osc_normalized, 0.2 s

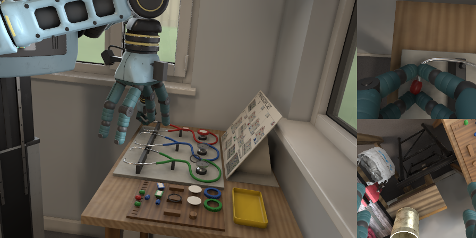R 536 -70 333, 0 0 -100, 0 100 0, 112, tips 19 -66 131, 19 66 131, -19 66 131, -19 -66 131. L 24 617 49, -23 40 -89, 86 51 0, 0, tips 19 8 130, 19 -6 130, -19 -7 130, -19 5 129. Base. Camera 869 -473 522, -49 81 -31, 83 54 9

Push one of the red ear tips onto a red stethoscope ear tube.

[0.000, 0.000, 0.000, 0.000, 0.000, 0.000, -1.00, 0.000, 0.000, 0.000, 0.000, 0.000, 0.000, 0.000, 0.000, 0.000, 0.000, 0.000, 0.000, 0.004, -0.002, 0.002, 0.000, 0.000, 0.000, 0.96, 0.000, 0.000, 0.000, 0.000, 0.000, 0.000, 0.000, -0.007, 0.003, 0.000, 0.007, 0.006, 0.000, 0.000, 0.000]
